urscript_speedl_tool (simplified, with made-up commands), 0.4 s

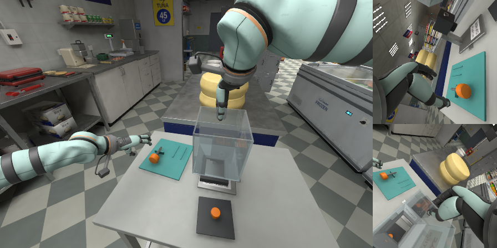R 87 189 317, -3 99 -15, 15 15 98, 0, tips 14 34 104, 18 43 104, 3 43 104. L -182 393 410, 13 86 49, -82 38 -44, 61, tips 13 -3 105, 18 -76 106, 3 -76 105. Base. Head 3 23. Camera 531, -1 56 83, 100 1 0

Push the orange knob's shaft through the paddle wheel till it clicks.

right: speedl(in_tool([-0.228, 0.050, -0.115, 0.02, 0.10, 0.59]), a=5)
right: rq_move(255)
right: set_thumb([0.000, 0.000, 0.000])
right: set_index([0.000, 0.000, 0.000])
right: set_middle([0.000, 0.000, 0.000])
left: speedl(in_tool([0.059, 0.026, 0.082, 0.20, -0.41, 1.08]), a=5)
left: rq_move(61)
left: set_thumb([0.000, 0.000, 0.000])
left: set_index([0.000, 0.000, 0.000])
left: set_middle([0.000, 0.000, 0.000])
set_base([0.000, 0.000, 0.000])
set_head([0.00, 0.00])
